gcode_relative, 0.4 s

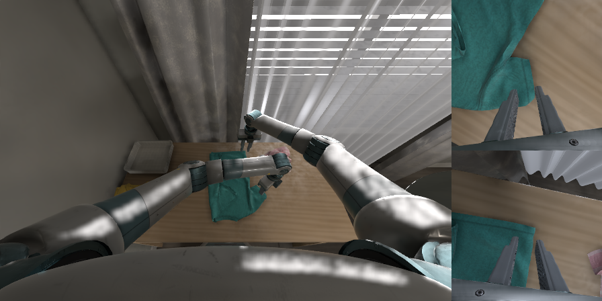R 684 -124 816, -1 6 -100, 6 -100 -6, 30. L 418 -204 816, -4 5 -100, 64 -76 -6, 30. Base. Head 0 54. Camera 129 -2 1590, 58 0 -82, 0 -100 0

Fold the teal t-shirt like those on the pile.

T1 G91 G1 X-1.6 Y-0.4 Z-24.9
T2 G91 G1 X0.7 Y0.1 Z-26.2 A-0.4 B0.1 C0.5 S30.4
